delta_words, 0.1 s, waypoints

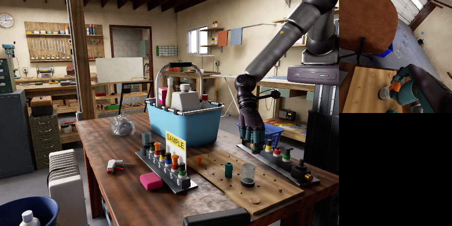R 280 295 722, 0 100 0, -8 0 -100, 12, tips 15 32 124, 23 58 125, 7 59 125, -10 41 57, -21 40 52. Base. Camera 435, -1 22 97, 100 3 0

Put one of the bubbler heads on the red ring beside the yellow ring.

R right 34 up 5 away 33 cw 6 close 12t501512497i499495498m500493497r500501499l500500500 B500500500
